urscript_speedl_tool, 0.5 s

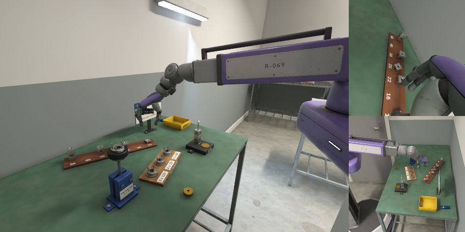R -106 265 673, 0 100 0, -100 1 -6, 45, tips 15 18 122, 23 77 123, 6 77 123, -8 31 78, -18 32 70. Base. Camera 400, 0 33 94, 100 -1 0

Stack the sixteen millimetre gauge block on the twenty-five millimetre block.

speedl(in_tool([0.021, 0.187, 0.092, 0.01, 0.00, 0.64]), a=5)
rq_move(134)
set_thumb([0.000, 0.000, 0.000])
set_index([0.000, 0.000, 0.000])
set_middle([0.000, 0.000, 0.000])
set_ring([0.000, 0.000, 0.000])
set_little([0.000, 0.000, 0.000])
set_base([0.000, 0.000, 0.000])
